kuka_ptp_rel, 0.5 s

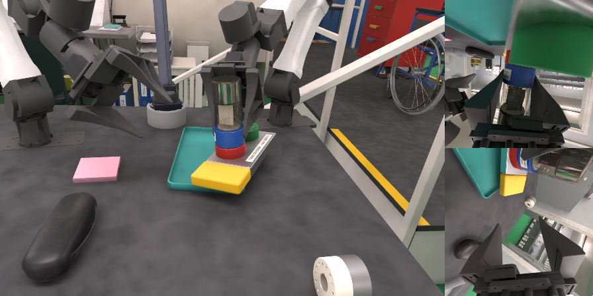R joints 35 -30 145 7 84 62, 294 -65 139, 63 57 -53, 8 63 77, 75. L joints 57 -29 153 -2 113 5, 279 79 93, 76 -45 -47, 56 82 12, 55. Camera 803 -111 348, -84 28 -46, 29 96 5

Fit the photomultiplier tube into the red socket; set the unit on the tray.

R: GRIP(74.6)
L: PTP_REL {A1 21.75, A2 10.11, A3 -10.20, A4 18.71, A5 33.27, A6 29.68}
L: GRIP(45.2)
